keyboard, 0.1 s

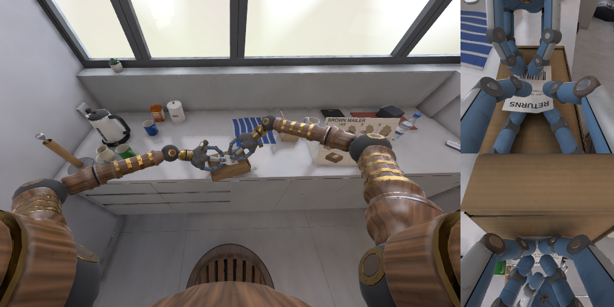R 17 737 566, -65 73 -19, -29 -48 -83, 15, tips 0 -16 177, 16 0 178, 0 19 179, -19 0 179. L -56 722 523, 82 52 24, 55 -61 -56, 39, tips 0 24 179, 24 0 179, 3 -34 182, -25 0 179. Base. Head 0 52. Camera 829, 0 79 62, 100 0 0

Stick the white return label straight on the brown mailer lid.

R> z29 index 1 0 1 L> a6 r2 s2 j1 x10 middle -1 1 0
